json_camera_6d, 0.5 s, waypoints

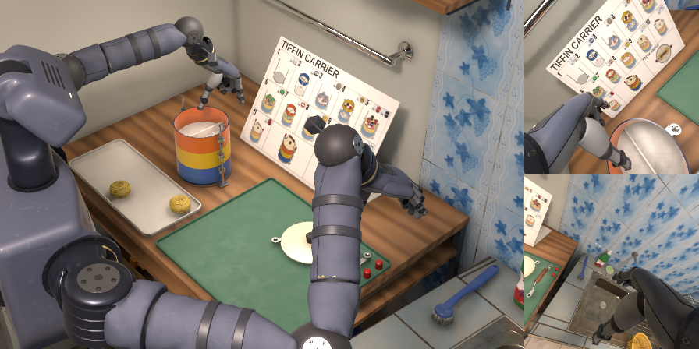R 203 71 1405, 1 78 63, 88 -30 36, 96, tips 15 -12 123, 21 106 124, 4 106 125, -13 107 122, -28 104 102. L -101 -181 2055, -13 84 53, -87 16 -47, 70, tips 15 12 123, 15 -103 125, 6 -44 75, -10 -39 69, -21 -38 62. Base. Camera 1332, -1 -78 -63
{"right": {"position": [0.203, 0.071, 1.405], "rotation": [-0.469, -0.550, 0.691, 0.883, -0.302, 0.360], "gripper": 0.096, "thumb": [0.015, -0.012, 0.123], "index": [0.021, 0.106, 0.124], "middle": [0.004, 0.106, 0.125], "ring": [-0.013, 0.107, 0.122], "little": [-0.028, 0.104, 0.102]}, "left": {"position": [-0.101, -0.181, 2.055], "rotation": [0.479, 0.524, -0.704, -0.868, 0.163, -0.469], "gripper": 0.070, "thumb": [0.015, 0.012, 0.123], "index": [0.015, -0.103, 0.125], "middle": [0.006, -0.044, 0.075], "ring": [-0.010, -0.039, 0.069], "little": [-0.021, -0.038, 0.062]}, "base": [0.000, 0.000, 0.000]}

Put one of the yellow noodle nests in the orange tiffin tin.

{"right": {"position": [0.203, 0.071, 1.405], "rotation": [-0.469, -0.550, 0.691, 0.883, -0.302, 0.359], "gripper": 0.096, "thumb": [0.015, -0.012, 0.123], "index": [0.021, 0.106, 0.124], "middle": [0.004, 0.106, 0.125], "ring": [-0.013, 0.107, 0.122], "little": [-0.028, 0.104, 0.102]}, "left": {"position": [-0.143, -0.157, 2.013], "rotation": [0.403, 0.491, -0.772, -0.911, 0.133, -0.390], "gripper": 0.044, "thumb": [0.015, -0.009, 0.124], "index": [0.015, -0.090, 0.126], "middle": [0.006, -0.043, 0.075], "ring": [-0.010, -0.041, 0.066], "little": [-0.021, -0.039, 0.059]}, "base": [0.000, 0.000, 0.000]}
